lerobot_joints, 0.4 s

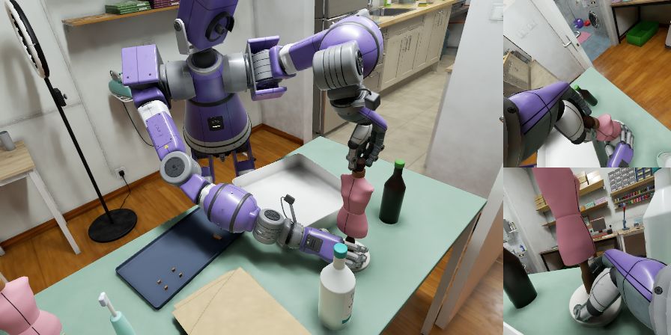R joints 82 -10 -78 43 124 -14 -22, 539 300 31, -22 79 -57, 88 42 24, 63, tips 16 9 123, 21 87 125, 4 87 125, -12 88 121. L joints 150 39 -116 78 99 -112 145, 547 296 294, 7 -16 -98, 39 -90 18, 30, tips 15 -24 124, 21 -69 125, 4 -69 125, -13 -70 122. Torso joints 376. Base. Camera 1063 21 661, -83 7 -55, 15 99 -9
{"right_j1.pos": 82.4, "right_j2.pos": -9.7, "right_j3.pos": -77.6, "right_j4.pos": 43.2, "right_j5.pos": 124.1, "right_j6.pos": -14.1, "right_j7.pos": -21.6, "right_grip.pos": 66, "right_thumb_x.pos": 15.9, "right_thumb_y.pos": 8.7, "right_thumb_z.pos": 123.0, "right_index_x.pos": 21.4, "right_index_y.pos": 86.9, "right_index_z.pos": 125.2, "right_middle_x.pos": 3.6, "right_middle_y.pos": 87.1, "right_middle_z.pos": 125.4, "right_ring_x.pos": -11.8, "right_ring_y.pos": 87.8, "right_ring_z.pos": 121.4, "left_j1.pos": 150.1, "left_j2.pos": 38.7, "left_j3.pos": -115.8, "left_j4.pos": 78.0, "left_j5.pos": 98.6, "left_j6.pos": -111.5, "left_j7.pos": 144.8, "left_grip.pos": 31, "left_thumb_x.pos": 14.5, "left_thumb_y.pos": -24.4, "left_thumb_z.pos": 124.4, "left_index_x.pos": 20.7, "left_index_y.pos": -68.8, "left_index_z.pos": 125.2, "left_middle_x.pos": 3.9, "left_middle_y.pos": -69.5, "left_middle_z.pos": 125.2, "left_ring_x.pos": -12.6, "left_ring_y.pos": -69.6, "left_ring_z.pos": 121.9, "t1.pos": 376.3, "forward.pos": 0.0, "left.pos": 0.0, "turn_left.pos": 0.0}

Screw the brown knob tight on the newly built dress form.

{"right_j1.pos": 80.9, "right_j2.pos": -10.1, "right_j3.pos": -75.7, "right_j4.pos": 42.2, "right_j5.pos": 123.7, "right_j6.pos": -14.7, "right_j7.pos": -25.1, "right_grip.pos": 69, "right_thumb_x.pos": -2.0, "right_thumb_y.pos": 6.6, "right_thumb_z.pos": 121.0, "right_index_x.pos": 21.4, "right_index_y.pos": 87.1, "right_index_z.pos": 125.2, "right_middle_x.pos": 3.6, "right_middle_y.pos": 87.3, "right_middle_z.pos": 125.5, "right_ring_x.pos": -12.8, "right_ring_y.pos": 85.6, "right_ring_z.pos": 122.3, "left_j1.pos": 148.2, "left_j2.pos": 34.2, "left_j3.pos": -118.2, "left_j4.pos": 65.7, "left_j5.pos": 110.2, "left_j6.pos": -115.7, "left_j7.pos": 168.2, "left_grip.pos": 31, "left_thumb_x.pos": 14.2, "left_thumb_y.pos": -23.6, "left_thumb_z.pos": 124.4, "left_index_x.pos": 20.7, "left_index_y.pos": -68.9, "left_index_z.pos": 125.2, "left_middle_x.pos": 3.9, "left_middle_y.pos": -69.0, "left_middle_z.pos": 125.1, "left_ring_x.pos": -12.6, "left_ring_y.pos": -69.7, "left_ring_z.pos": 121.8, "t1.pos": 376.3, "forward.pos": 0.0, "left.pos": -0.1, "turn_left.pos": 0.0}
